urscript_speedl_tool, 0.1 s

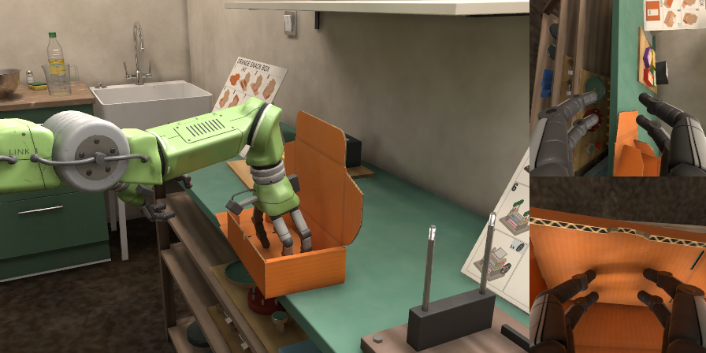R 32 448 891, 19 98 10, -48 0 88, 66, tips 18 -38 146, 18 44 146, -18 37 146, -18 -37 146. L -208 412 1081, 53 52 67, 52 -83 22, 58, tips 18 37 146, 18 -37 147, -18 -37 146, -18 36 146. Base. Camera 470, 0 32 95, 100 1 0

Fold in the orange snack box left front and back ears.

speedl(in_tool([-0.016, -0.010, -0.045, 0.00, 0.00, 0.00]), a=5) # right
rq_move(120) # right
set_thumb([0.000, 0.000, 0.000]) # right
set_index([0.000, 0.000, 0.000]) # right
set_middle([0.000, 0.000, 0.000]) # right
set_ring([0.000, 0.000, 0.000]) # right
speedl(in_tool([-0.052, 0.111, 0.004, 1.01, -0.35, 0.17]), a=5) # left
rq_move(133) # left
set_thumb([0.000, 0.000, 0.000]) # left
set_index([0.000, 0.000, 0.000]) # left
set_middle([0.000, 0.000, 0.000]) # left
set_ring([0.000, 0.000, 0.000]) # left
set_base([0.000, 0.000, 0.00])
